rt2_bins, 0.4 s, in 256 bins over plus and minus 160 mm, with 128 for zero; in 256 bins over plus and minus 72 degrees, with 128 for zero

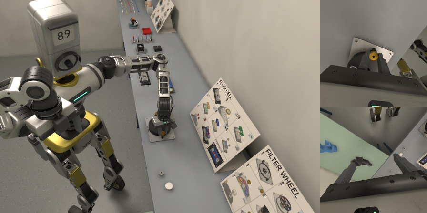R 327 -236 1313, 0 0 -100, 0 100 0, 110. L 372 258 904, 0 0 -100, -59 -81 0, 24. Base. Camera 769 -427 1833, -38 62 -68, 84 55 3

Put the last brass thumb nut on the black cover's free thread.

0 128 128 128 128 128 128 0 128 129 128 128 128 128 165 128 128 128
